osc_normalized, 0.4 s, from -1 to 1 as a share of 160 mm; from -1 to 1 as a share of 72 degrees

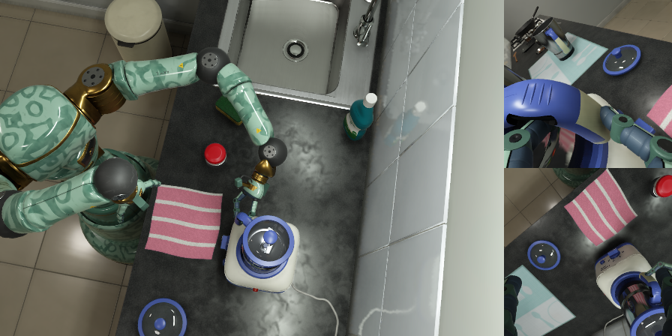R 356 45 434, 0 0 -100, 0 100 0, 83, tips 0 -50 96, 0 49 97. L 492 178 236, 24 -90 -37, -82 2 -58, 13, tips 0 11 94, 0 -13 96. Camera 635 50 1343, -18 20 -96, 72 69 1

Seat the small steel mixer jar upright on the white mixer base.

[0.000, 0.000, 0.000, 0.000, 0.000, 0.000, -1.00, 0.000, 0.000, 0.000, 0.000, 0.000, 0.000, -0.002, 0.004, -0.104, 0.004, -0.002, -0.001, 1.00, 0.000, 0.000, 0.000, 0.000, 0.000, 0.000]
